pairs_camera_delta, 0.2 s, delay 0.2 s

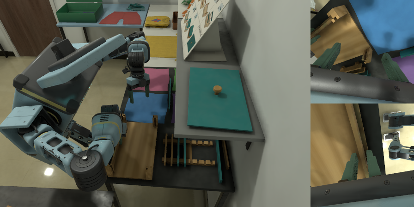R -187 190 1056, 3 72 69, -100 -4 9, 20. L -81 -30 1109, 4 87 49, 77 -34 55, 89. Base. Camera 910, -3 -72 -70

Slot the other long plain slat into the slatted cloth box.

R: position x=-1 y=-10 z=-10 rotation rx=-0.3 ry=-0.3 rz=+0.3 | L: position x=+2 y=+3 z=+1 rotation rx=+3.8 ry=-12.6 rz=-9.5 grip=-9
